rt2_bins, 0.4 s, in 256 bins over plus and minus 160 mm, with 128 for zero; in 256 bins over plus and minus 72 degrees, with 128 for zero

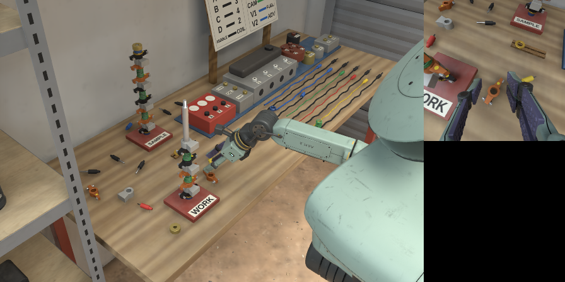R 803 -153 792, 57 30 -77, 54 -84 7, 45. Base. Camera -7 503 1674, 62 -50 -61, -63 -78 0

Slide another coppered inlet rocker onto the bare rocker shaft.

0 128 128 127 128 128 128 159 128 128 128
